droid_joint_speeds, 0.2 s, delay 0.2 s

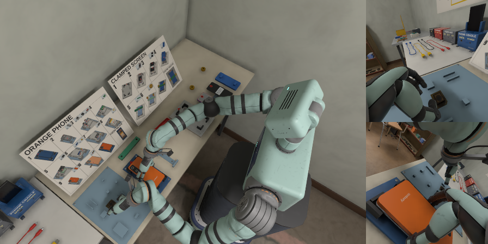R joints 76 2 -63 53 94 -61 -6, 492 186 34, -1 1 -100, 18 98 0, 74, tips 14 -4 104, 18 83 105, 3 83 105. L joints 22 27 -5 104 23 -107 136, 548 371 45, 56 -10 -82, -16 -99 1, 17, tips 14 -18 91, 14 -60 91, 5 -37 62. Torso joints 272. Base. Camera 251 484 1105, 16 -50 -85, -91 -41 7

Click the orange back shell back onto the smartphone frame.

[0.00, 0.00, 0.00, 0.00, 0.00, 0.00, 0.00, 0.00, -0.005, 0.004, 0.004, 0.000, 0.003, 0.005, 0.000, 0.000, 0.000, 0.00, 0.00, 0.00, 0.00, 0.00, 0.00, 0.00, 0.79, 0.000, 0.000, 0.000, 0.000, 0.000, 0.000, 0.000, 0.000, 0.000, 0.000, 0.000, 0.000, 0.00]
